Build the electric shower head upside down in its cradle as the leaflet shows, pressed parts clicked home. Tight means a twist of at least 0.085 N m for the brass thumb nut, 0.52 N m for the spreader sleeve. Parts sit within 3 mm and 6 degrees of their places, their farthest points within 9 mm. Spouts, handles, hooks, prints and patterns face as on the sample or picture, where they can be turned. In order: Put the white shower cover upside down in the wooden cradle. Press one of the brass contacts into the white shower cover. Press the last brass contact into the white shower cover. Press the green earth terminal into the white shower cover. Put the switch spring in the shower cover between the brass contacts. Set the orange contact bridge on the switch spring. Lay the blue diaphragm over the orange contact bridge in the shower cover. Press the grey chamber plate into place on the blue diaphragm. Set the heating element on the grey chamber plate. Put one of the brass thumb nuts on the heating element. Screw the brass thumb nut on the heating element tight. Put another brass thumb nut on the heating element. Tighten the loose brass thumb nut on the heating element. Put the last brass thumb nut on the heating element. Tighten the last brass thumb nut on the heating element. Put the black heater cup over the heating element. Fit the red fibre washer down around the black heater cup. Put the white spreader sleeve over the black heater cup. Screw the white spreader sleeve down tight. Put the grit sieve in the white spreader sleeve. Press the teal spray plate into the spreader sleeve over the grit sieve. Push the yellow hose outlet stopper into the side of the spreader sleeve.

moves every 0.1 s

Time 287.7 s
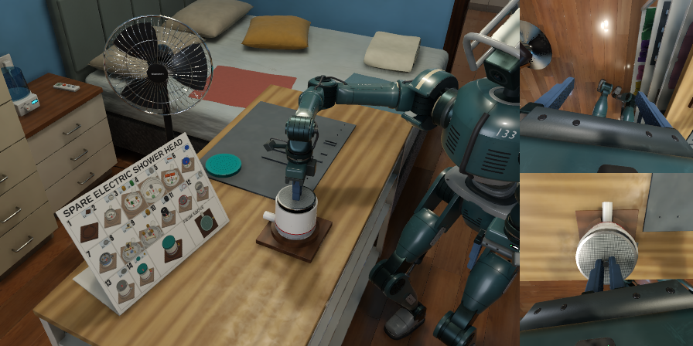C538 R530711499500600499526501597011e551671570 L629693410500600500423500564110e704639409

R500503501
hold
hold
hold
R500503501
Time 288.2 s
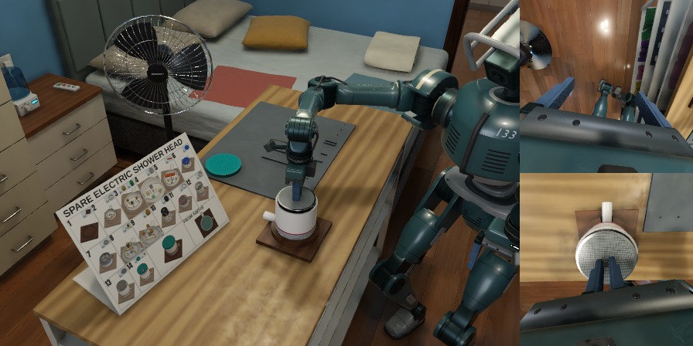C538 R530712499500600499525501597011e551671570 L629693410500600500423500564110e704639409

R500507502
R500510502
R500510501
R500509500
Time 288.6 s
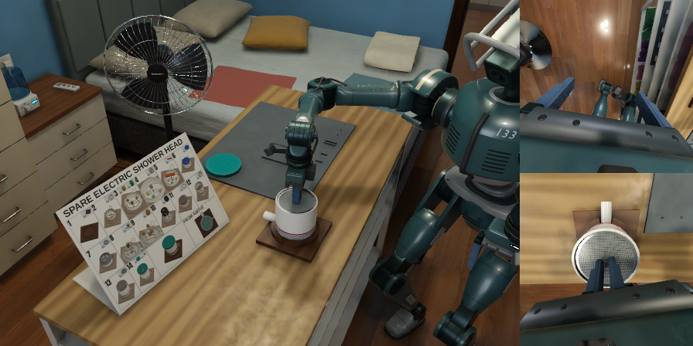C538 R530716499500600499525501597011e551672571 L629693410500600500423500564110e704639409

R500509500
hold
R500502500
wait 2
R500502500500500500510
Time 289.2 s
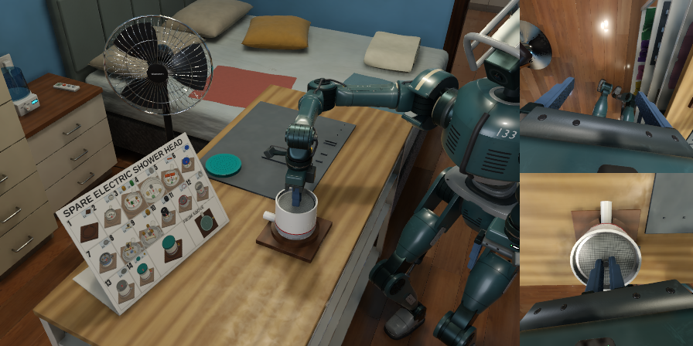C538 R530717499500600499526501597011e551673571 L629693410500600500423500564110e704639409

R500502500500500500509
hold
hold
R500499501
R500493501
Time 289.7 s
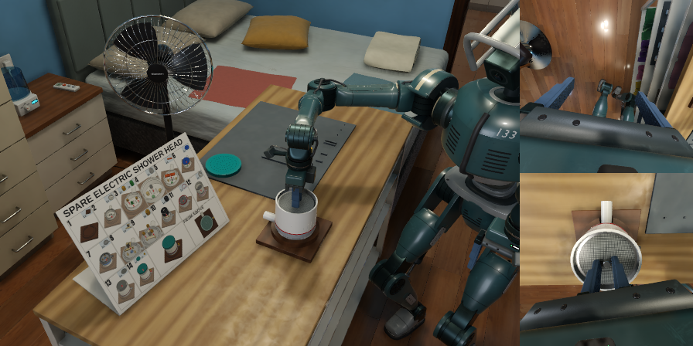C538 R530717499500600500525500597020e551673571 L629693410500600500423500564110e704639409

R498484502
R496475505
R491476514500500501530
R482483526500499502500
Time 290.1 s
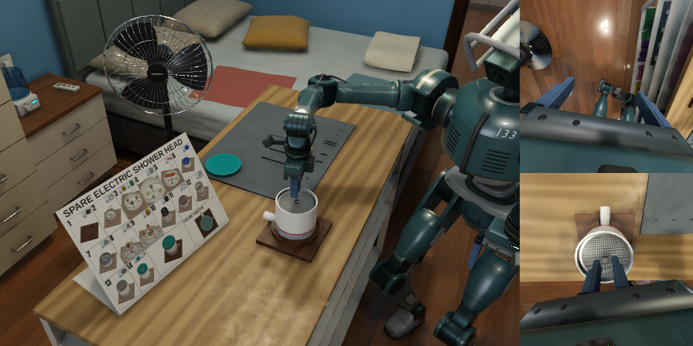C538 R528709502500600499525501597022e551670572 L629693410500600500423500564110e704639409

R475494537501499503500
R471503543501500504500
R471511544501499504500
R471516544501499503500e506502529
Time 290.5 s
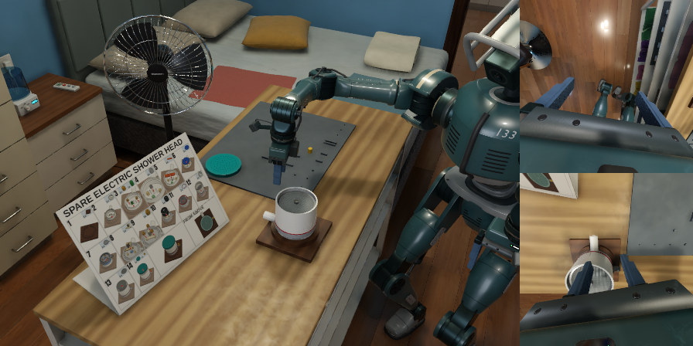C538 R517709519495600500524501597050e553670585 L629693410500600500423500564110e704639409

R470518544501499503500
R470518544501500504500
R471519544501500504500
R471519544501499503500
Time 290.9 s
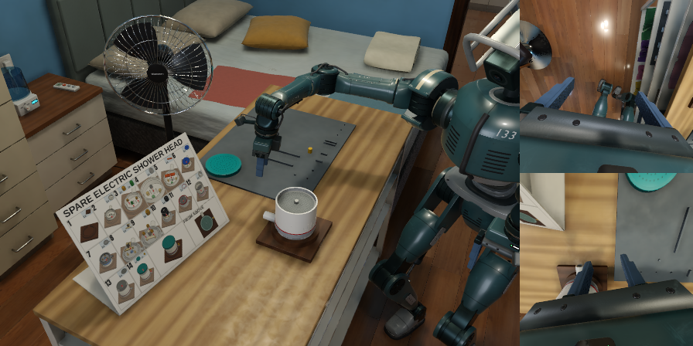C538 R504717538490599501524501597050e556672596 L629693410500600500423500564110e704639409

R471519544501499503500
R471518542501499504500
R471519543501500504500
R471519543501500504500
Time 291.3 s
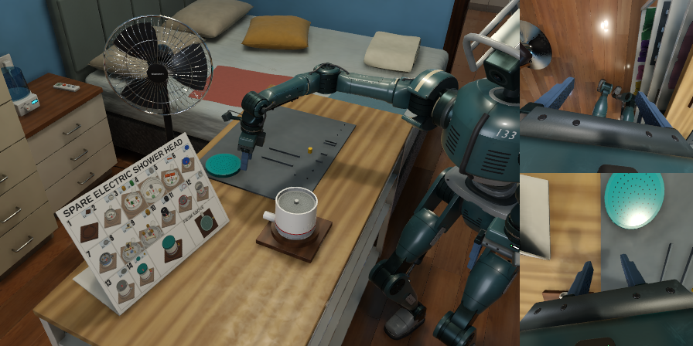C538 R492725556485599502522501597050e558675602 L629693410500600500423500564110e704639409

R473519542501499503500
R474520539501499503500
R477519534501500503500
R482517527501500503500
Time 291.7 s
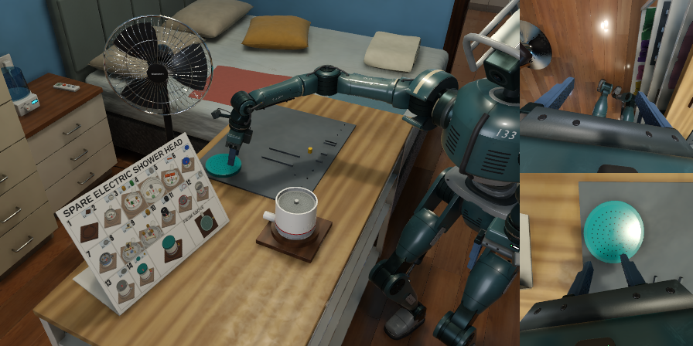C538 R481733573481598504522501598050e559678603 L629693410500600500423500564110e704639409

R488514518
R494511509
R497507503
hold
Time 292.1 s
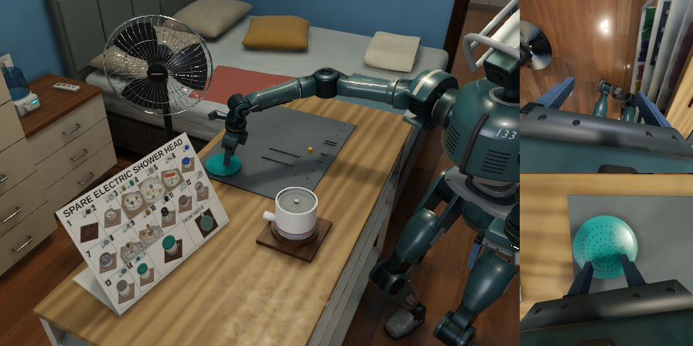C538 R478738578480598504521500598050e559679602 L629693410500600500423500564110e704639409

hold
hold
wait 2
R500504500
R500508500500499500500
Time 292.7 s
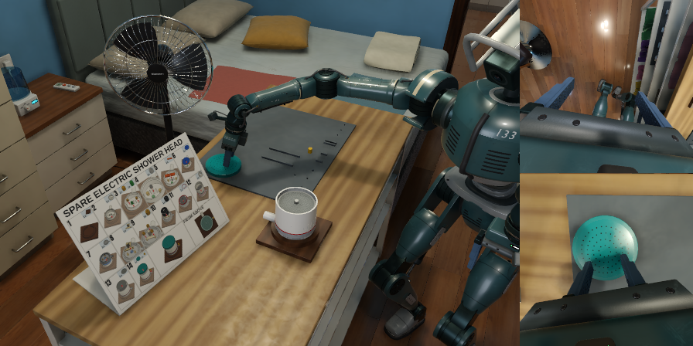C538 R477739578480598504521500598050e559679602 L629693410500600500423500564110e704639409

R500510500
R500510500
R501509500
R501507499
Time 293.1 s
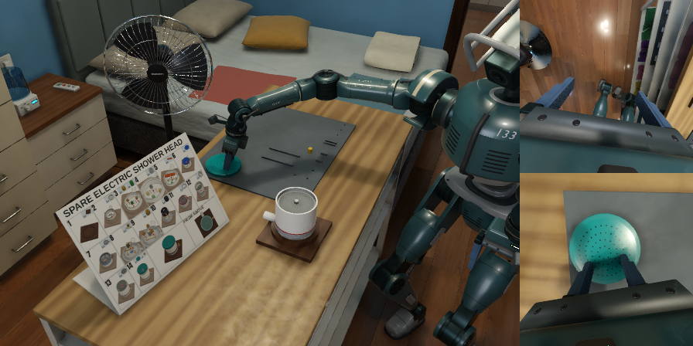C538 R477742578479598504520501598050e559681602 L629693410500600500423500564110e704639409

R505507497
R510507495
R518507491
R524507487e508496515
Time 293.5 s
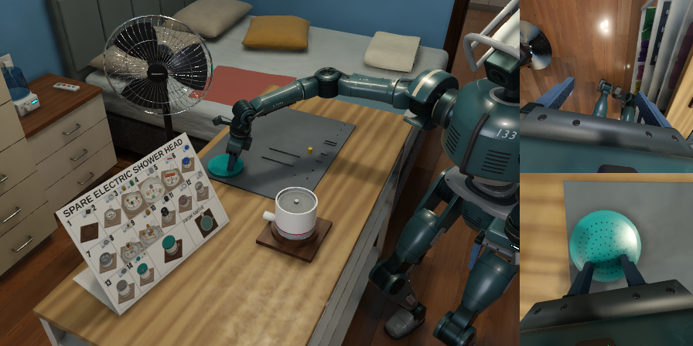C538 R482742576478598504520500598050e560680605 L629693410500600500423500564110e704639409

R527507486
R527507486
R526507487
R524507488
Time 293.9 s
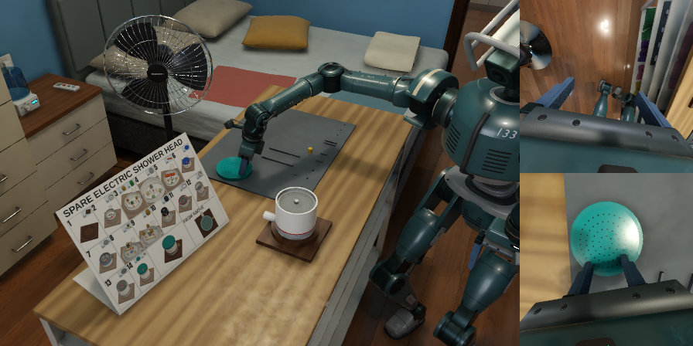C538 R492742570478597504520500598050e563679611 L629693410500600500423500564110e704639409

R519507491
R514507493
R508507496
hold
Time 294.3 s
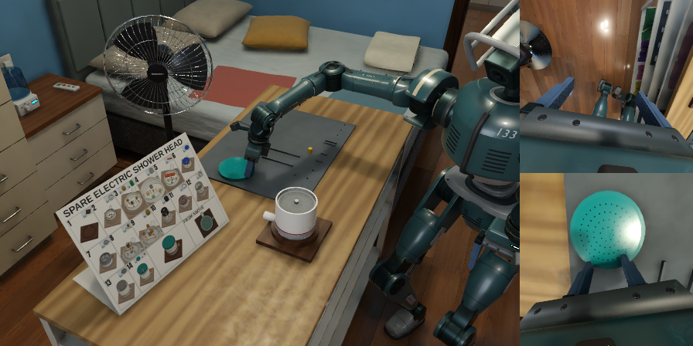C538 R495742568478598505520500598050e565678613 L629693410500600500423500564110e704639409

hold
hold
hold
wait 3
R505507498
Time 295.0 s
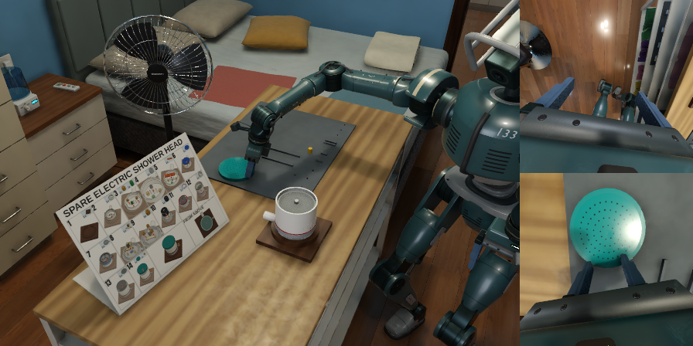C538 R496742568479598505520500598050e565678613 L629693410500600500423500564110e704639409

R509507495
R514507492
R515508490
R513507491
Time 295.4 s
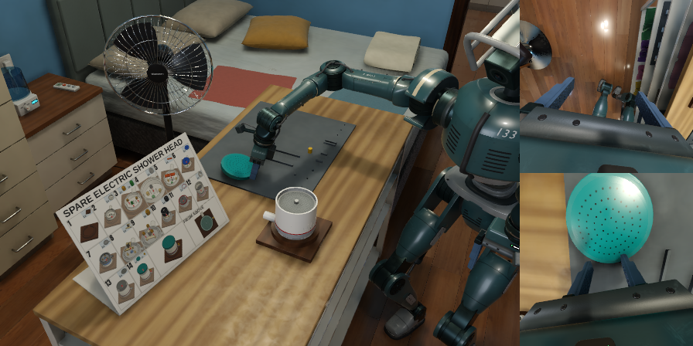C538 R500743565478598505520500598050e565678614 L629693410500600500423500564110e704639409

R511506494
R507506497
hold
hold
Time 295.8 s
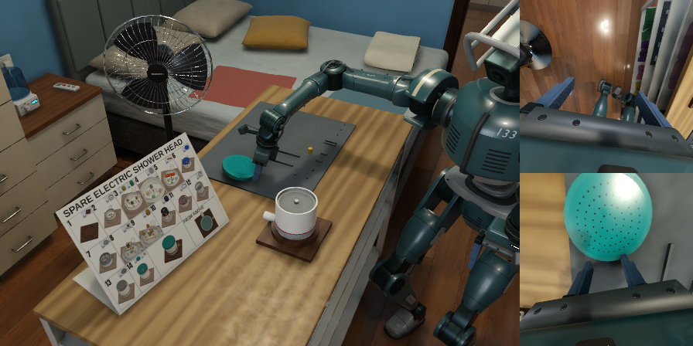C538 R502743564478598505520500598050e566678614 L629693410500600500423500564110e704639409

hold
hold
R503500499
R503493499
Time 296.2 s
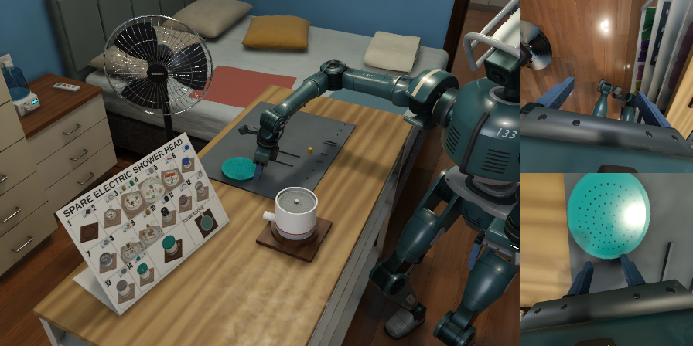C538 R503743564479598505520500598050e566678614 L629693410500600500423500564110e704639409

R500478500
R499464500
R499454499
R500450499
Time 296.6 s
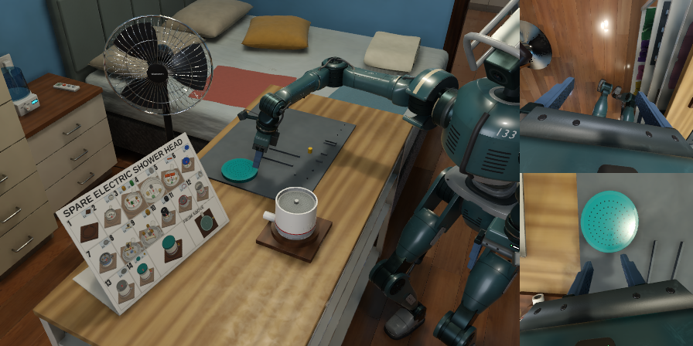C538 R503727564480598504521500598050e566676615 L629693410500600500423500564110e704639409

R500451500
R500454500
R500463500
R500471500
